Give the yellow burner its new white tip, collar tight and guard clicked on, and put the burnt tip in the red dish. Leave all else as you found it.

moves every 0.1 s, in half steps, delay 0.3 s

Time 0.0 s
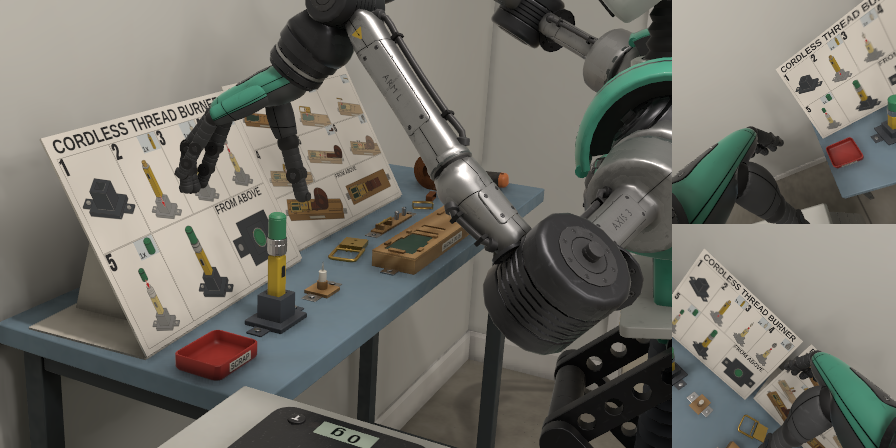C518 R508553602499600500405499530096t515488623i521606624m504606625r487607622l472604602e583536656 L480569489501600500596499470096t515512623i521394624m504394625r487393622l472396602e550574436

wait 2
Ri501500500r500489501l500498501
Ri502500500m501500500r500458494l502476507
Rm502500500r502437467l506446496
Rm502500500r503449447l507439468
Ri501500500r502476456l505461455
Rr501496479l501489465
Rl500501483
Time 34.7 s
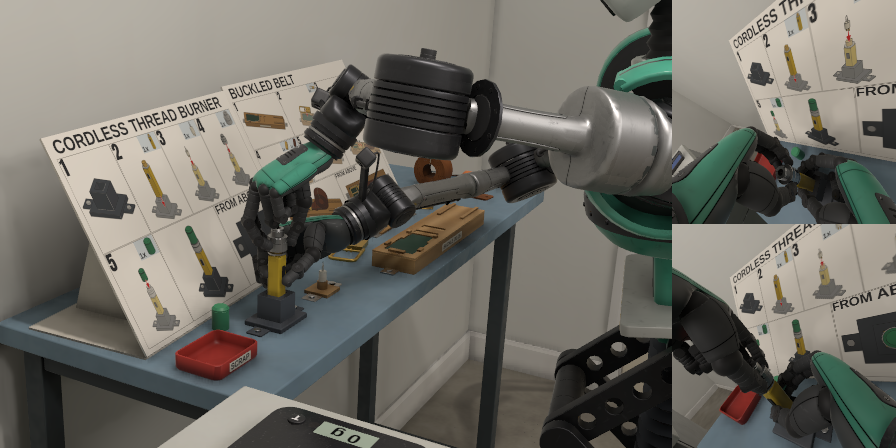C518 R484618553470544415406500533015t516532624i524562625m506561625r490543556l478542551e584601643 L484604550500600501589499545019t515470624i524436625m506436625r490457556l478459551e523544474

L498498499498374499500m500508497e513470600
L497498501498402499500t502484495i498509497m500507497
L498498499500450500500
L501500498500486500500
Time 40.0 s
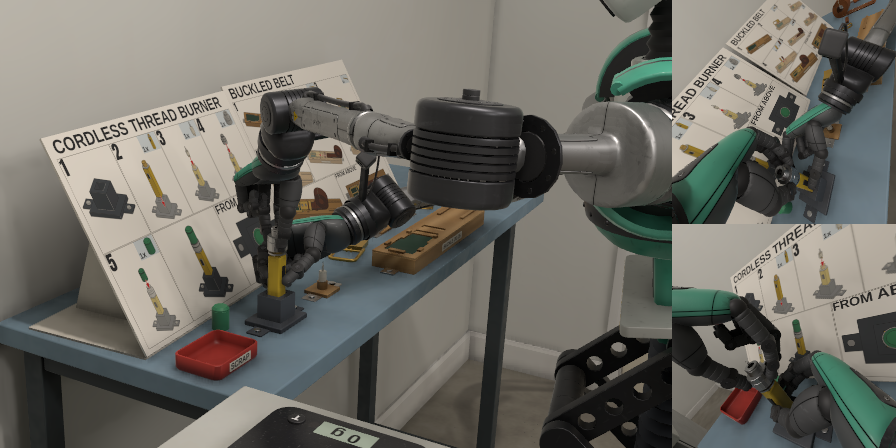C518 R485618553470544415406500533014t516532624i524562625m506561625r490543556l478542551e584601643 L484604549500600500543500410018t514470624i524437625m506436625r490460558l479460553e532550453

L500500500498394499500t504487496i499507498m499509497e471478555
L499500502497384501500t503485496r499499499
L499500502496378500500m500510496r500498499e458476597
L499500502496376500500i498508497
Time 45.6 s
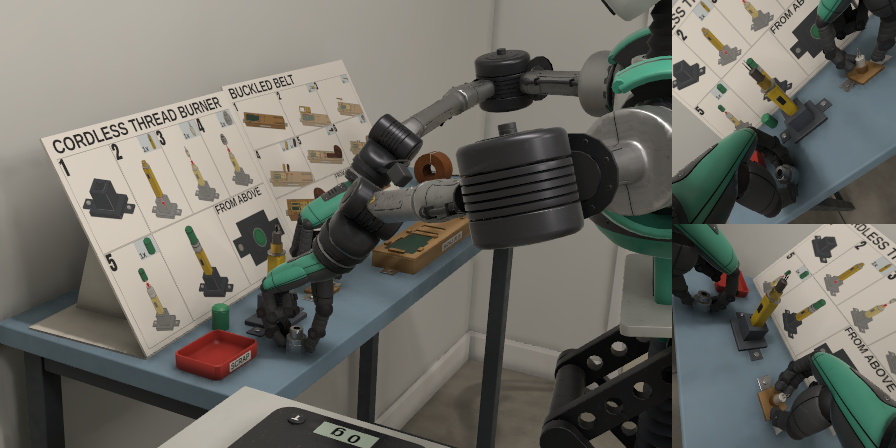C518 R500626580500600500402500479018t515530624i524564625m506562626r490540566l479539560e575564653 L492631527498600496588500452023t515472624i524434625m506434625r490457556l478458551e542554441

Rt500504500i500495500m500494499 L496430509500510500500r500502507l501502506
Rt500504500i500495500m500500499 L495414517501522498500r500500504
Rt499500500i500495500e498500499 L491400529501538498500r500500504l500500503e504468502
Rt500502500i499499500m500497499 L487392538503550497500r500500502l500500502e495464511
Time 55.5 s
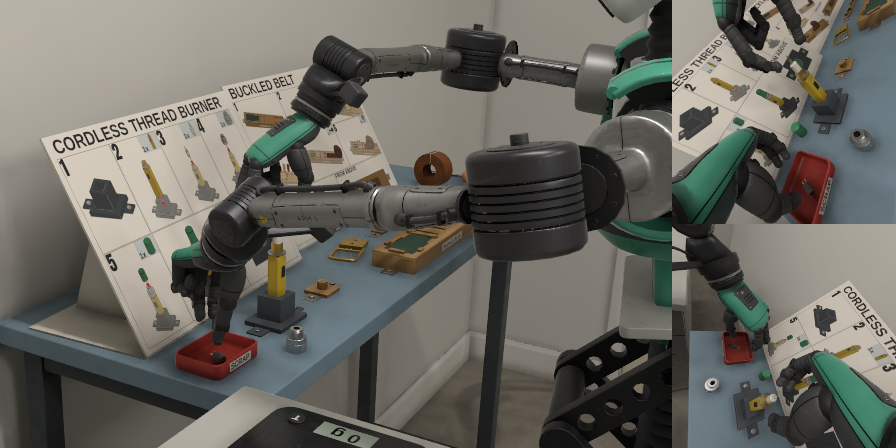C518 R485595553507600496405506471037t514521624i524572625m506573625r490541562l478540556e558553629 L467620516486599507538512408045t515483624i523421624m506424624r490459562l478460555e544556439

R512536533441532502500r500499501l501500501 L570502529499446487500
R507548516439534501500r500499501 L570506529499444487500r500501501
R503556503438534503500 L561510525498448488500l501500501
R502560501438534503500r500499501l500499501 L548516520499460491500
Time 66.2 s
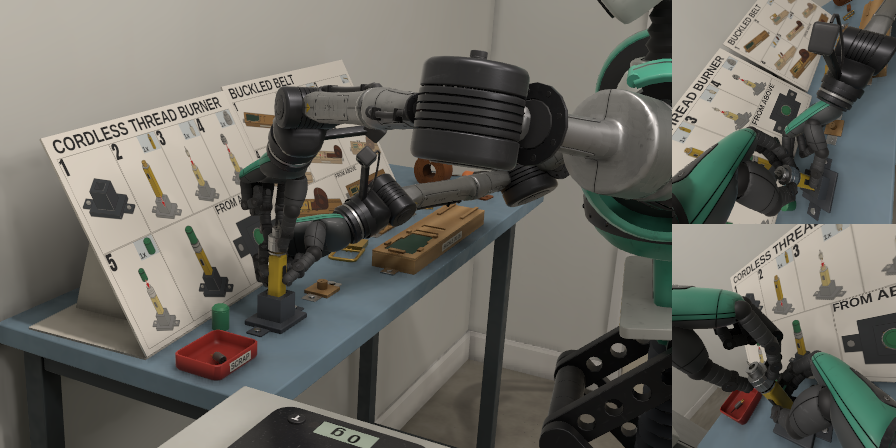C518 R485618553470544416406500534015t515532623i525562626m506561625r490543556l478542551e584603642 L484604550493600496530499405018t515470624i524437625m506437624r490457556l478458551e532544455

L500502500500616500500t501483495i498509498m501507498
L500502500501598498500t501484495
L502500501501556498500t500485495
L502500501498520499500t500486496i499508498m500506498
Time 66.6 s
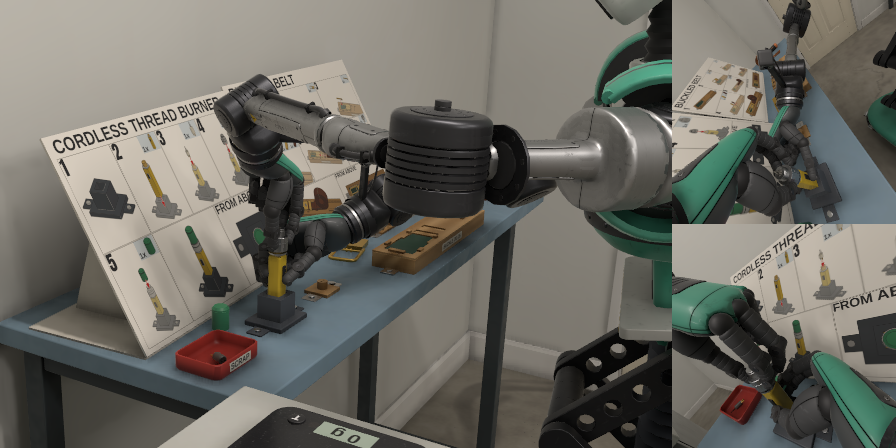C518 R485618553470544416406500534015t515532623i525562626m506562625r490543556l478542551e584603642 L484604550492600501460498408018t516470624i523436625m506437625r490457556l478458551e526554463

Lt500487497i499507498m500505498
Rt503525490i496483493m499486493 Lt500488497i499506498
L500502500499498497500t500493498i500504499m500503499
L497502501495496491500t500498500i500501500m500501500
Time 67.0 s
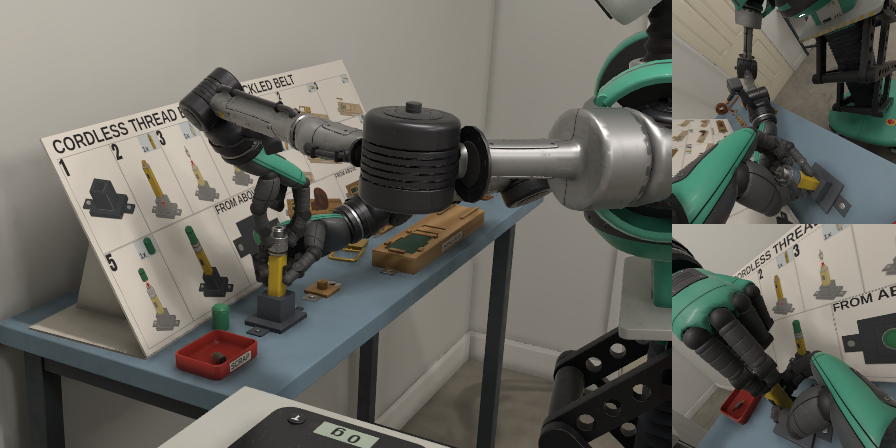C518 R485618553470544415406500533015t515532623i525562626m506561625r490543556l478542551e584603642 L484604550495600505424499435019t516470624i523436625m507436625r490457556l478458551e521556474

Rt503527490 L497500501492476488500t500501500i500499500m500499500
L500500500494436493500t500501500i499498500m500498500e513492458
Rt503528488i497482493m499485492 L501502498499402497500t500502500i499498500m500498500
L503498497502388501500i500498500m500497500e540484406
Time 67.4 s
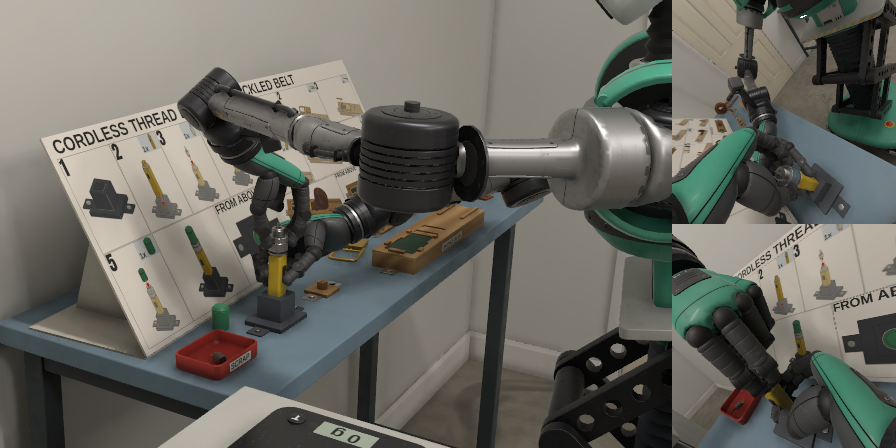C518 R485618553470544415406500533015t515532623i524562625m506561625r490543556l478542551e584603642 L484604550497600503424500435020t516471624i524436626m507436625r490457556l478458551e521557476

Rt503527489m499486493 L503498497502388501500t500504500i500495500m500496500r500501502l500501502
L504496500502396501500t500503500m500496500r500501504l500501503
L504496502502404501500i500498500r500503505l501502506e531468454
L504496502502408501500r500501506l500501504
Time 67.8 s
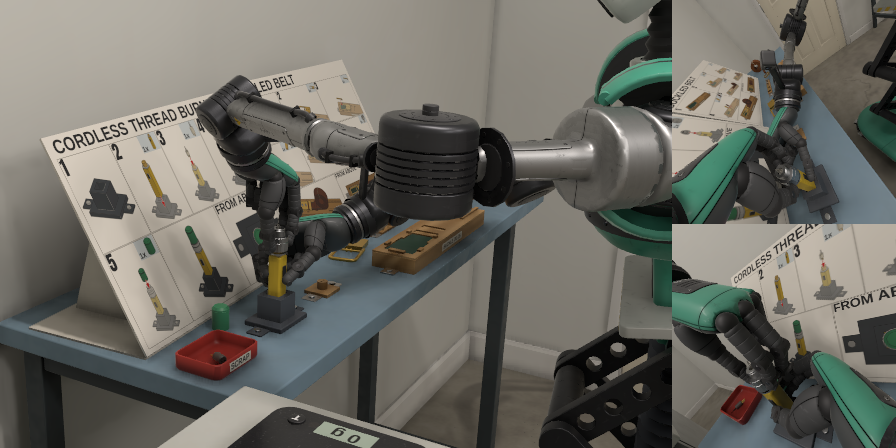C518 R485618553470544415406500533015t515532624i524562625m505561625r490543556l478542551e585602642 L484605549500600499473499404025t515473624i523433626m507434625r490457556l478458551e526555463

L502496501502412501500l500500503
L502498501502410501500r500499503l500500502
L501500503500406500500r500500502
L501500503500402500500r500500502
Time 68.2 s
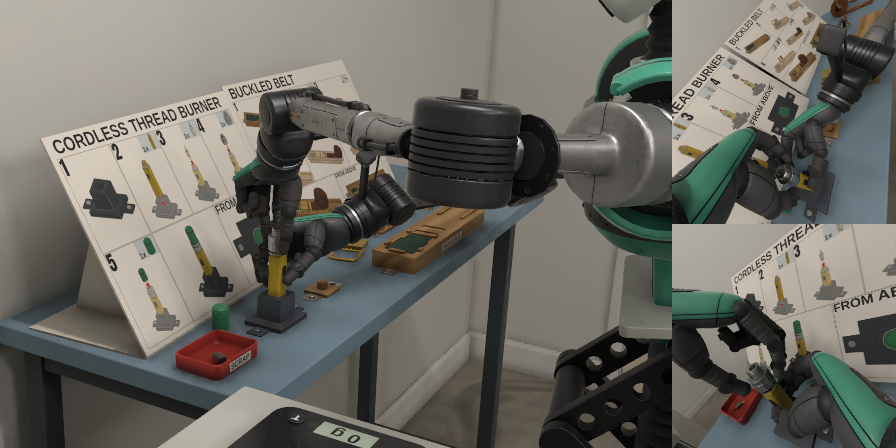C518 R485618553470544415406500533015t514532624i523562625m505561625r490543556l478542551e585602642 L484604549500600499542499409031t515476624i523430626m507430625r490460561l478460556e532549453

L501498503499394502500l500500501
L502498501497388501500r500500501
L501498503498384499500e461480596
L499498502498384499500
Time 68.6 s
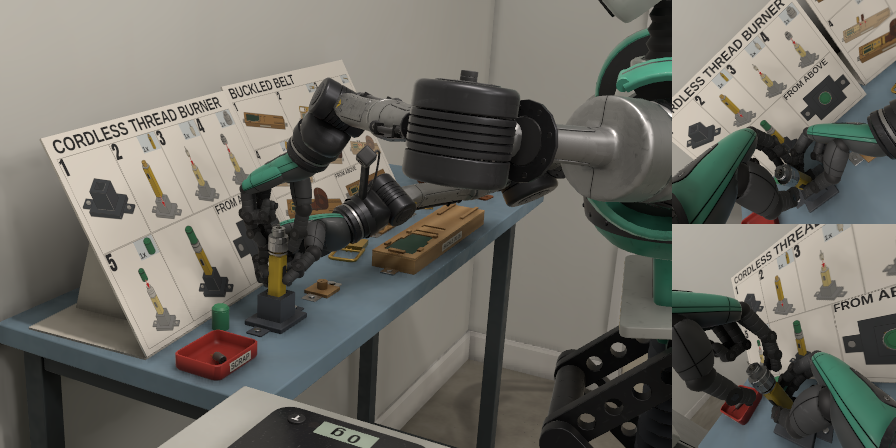C518 R485618553470544415406500533015t514532624i523562625m505561625r490543556l478542551e585602642 L484605550501600500589499455031t515476624i523430626m507430625r490460565l478460558e530546457

L499498502496384498500l501501501
L502498501496384498500e480494608
L504500502496384498500e494472605
Re502496501 L502498501496386498500e507452606
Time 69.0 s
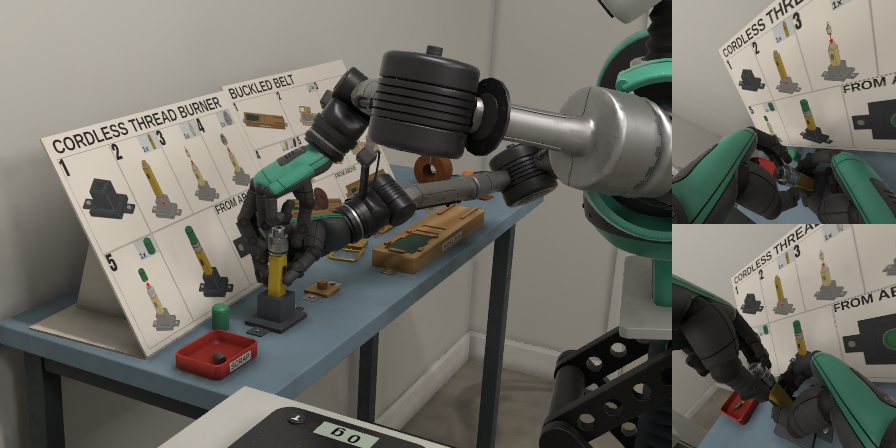C518 R485618553470544415406500533015t514532624i523562625m505561625r490543556l478542551e584603642 L484604550500600501594499533032t515476624i523430626m507430625r490460566l478460559e523543474

Re498498499 L502498501498386499500e517452602
L502498501498390499500e513480585
L499494502500426500500
L500496500501468498500
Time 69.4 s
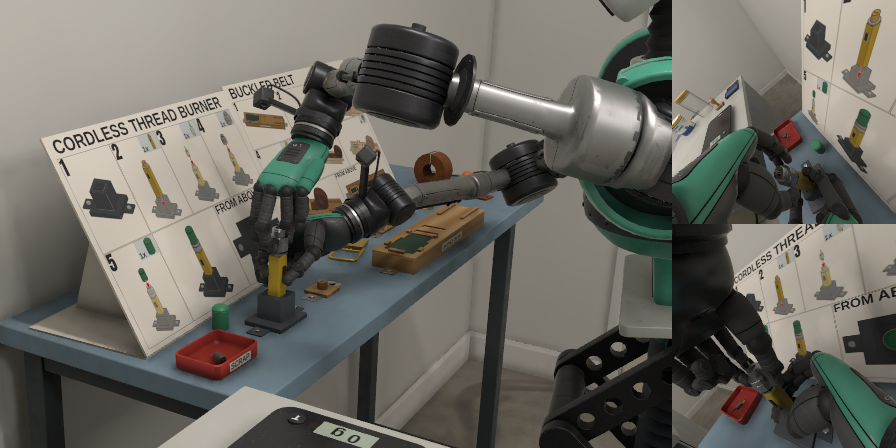C518 R485618553470544415406500533015t514532624i523562625m505561625r490543556l478542551e585602642 L484604550500600500541500591032t515476624i523430626m507430625r490460566l479461560e521538495

hold
hold
Rt502527489m501486493 L502500501500504500500t500498500i500503500m500502500
L503500499500506500500t500495500i500506500m500505500
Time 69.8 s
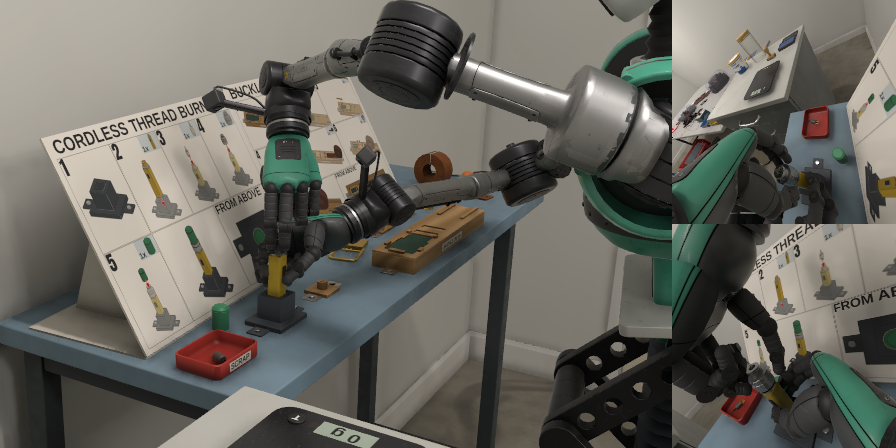C518 R484618553470544415406500533015t514532624i523562625m505561625r490543556l478542551e585602642 L484604550500600500488500599032t515476624i523430626m507430625r490460566l479461560e523536506

L503498499500508500500
L503498499500510500500t500496500i500504500m500505500
L502498501500516500500t500496499i500503499m499502499
Rt502526490i498483494 L502498501500526500500t501485495i499508497m499507497r500500498l500500498e504486491
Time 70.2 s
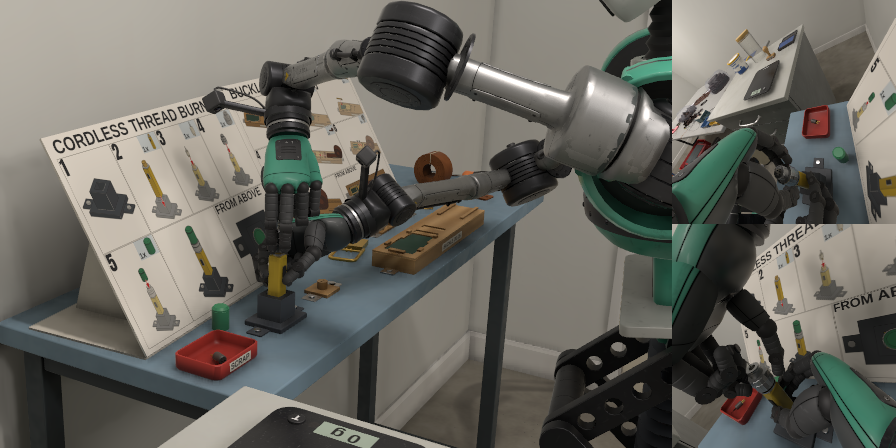C518 R485618553470544415406500533015t514532624i523562625m507561625r490543556l478542551e585602642 L484604550500600500489500599027t515475624i523433626m507432625r490460566l479461560e523536506

L502498501500562500500t502475491i498513496m499511495r500500497
L503498499500600500500t502475491i498514496m500512495l501500497e510460448
Ri496484494m498487494 L503498499500620500500t502474490i498515495m500513495r500500497
Rt501525490i496485494m498488494 L503498497502624501500r500500497l501499497
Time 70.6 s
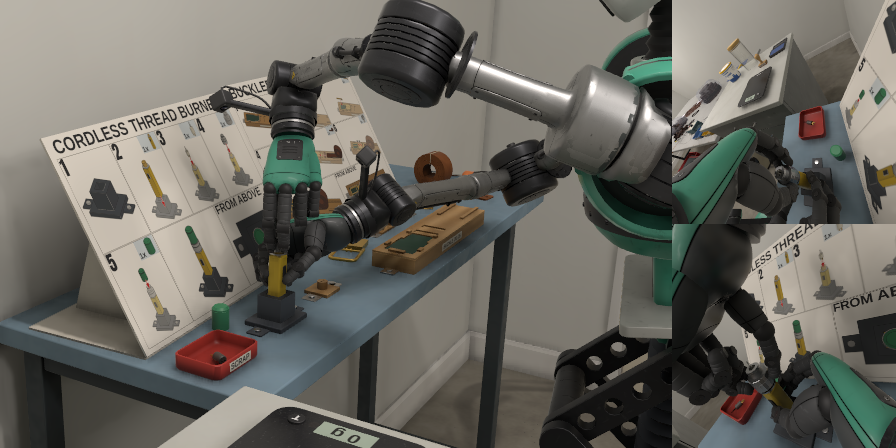C518 R485618553470544415406500533015t515532624i524562625m507561625r490543556l478542551e585602642 L484604550500600500501500600021t516471624i523435625m506435625r490460565l479461559e523534505

Rt501524490 L503498497502624501500t501477492i498513496m499511496e517480399
L501498498500624500500t501479493i499511496m499510496r500500497l500500498
Rt502526490i498484494m500487494 L503498499500624500500t501482494i499510497m500508497l500500498e526506388
Rt502528488i498483493m500486493 L503500499503622499500t501484495i499509497m500507497r500499497l500500498e526532383
